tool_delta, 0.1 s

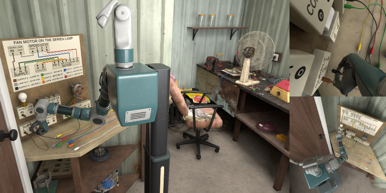R -685 662 1110, -72 66 -20, 46 68 57, 1, tips 17 34 106, 18 56 109, 7 45 64, -10 43 56, -21 42 51. Base. Camera 1520, 0 35 94, 100 0 0

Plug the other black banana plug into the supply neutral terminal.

R504500502502501497499t501504498i501494497m500500500r500500500l500500500 B500500500
